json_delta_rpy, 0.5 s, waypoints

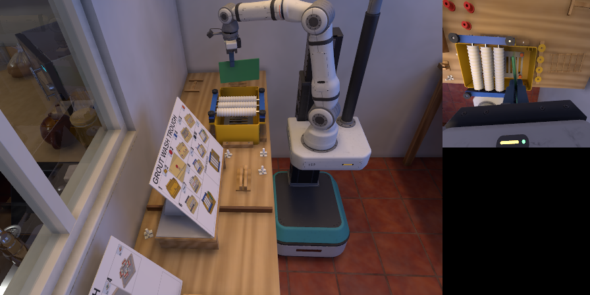R -142 -400 291, 1 1 -100, -99 -14 -1, 4. Base. Camera 1164 -298 964, -73 -11 -67, -8 99 -8

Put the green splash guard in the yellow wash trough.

{"arm": {"position": {"x": -51.2, "y": -7.2, "z": -60.8}, "rotation": {"roll": 0.0, "pitch": 0.3, "yaw": -8.3}, "grip": 0.00}, "base": {"forward": 0.1, "left": 0.0, "turn_left": 0.0}}
